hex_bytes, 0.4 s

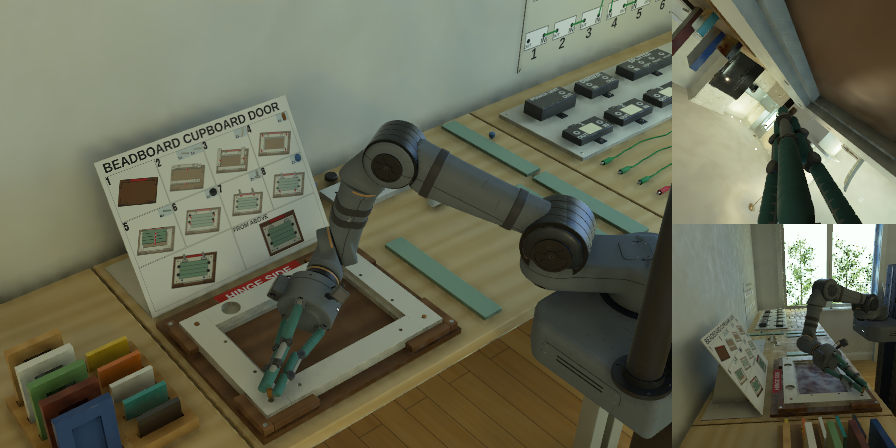R -104 1060 1051, -36 25 -90, 10 97 23, 13. Base. Camera 1906, 0 58 82, 100 0 0

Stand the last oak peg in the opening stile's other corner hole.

805849807800800800EC6800800800
